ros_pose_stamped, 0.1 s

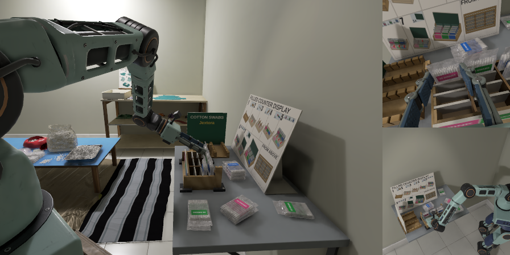R 682 146 82, 57 -65 -50, -75 -67 2, 56. Base. Camera 43 -283 400, 76 58 -28, 61 -79 3
pose: {position: {x: 0.6819, y: 0.1461, z: 0.0820}, orientation: {x: 0.793, y: -0.349, z: 0.452, w: 0.214}}
gripper: {position: 0.0563}
base: {forward: 0.0000, left: 0.0000, turn_left: 0.000}

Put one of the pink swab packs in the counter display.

pose: {position: {x: 0.6819, y: 0.1460, z: 0.0820}, orientation: {x: 0.793, y: -0.349, z: 0.452, w: 0.213}}
gripper: {position: 0.0713}
base: {forward: 0.0001, left: 0.0002, turn_left: 0.000}
